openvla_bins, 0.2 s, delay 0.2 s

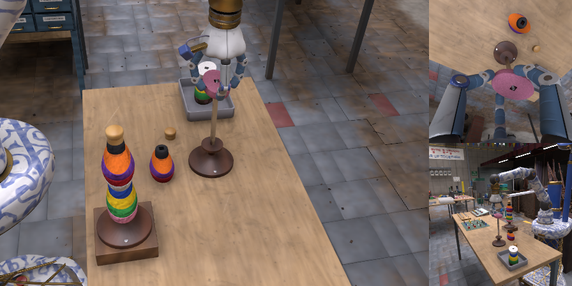R 8 -113 979, -7 75 66, -18 -66 73, 48, tips 0 -20 146, 31 16 147, -36 19 147. Base. Camera 1610, 6 -74 -67

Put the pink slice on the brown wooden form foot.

128 135 134 130 128 127 58 128 128 128 128 128 128 128 128 128 128 128 128
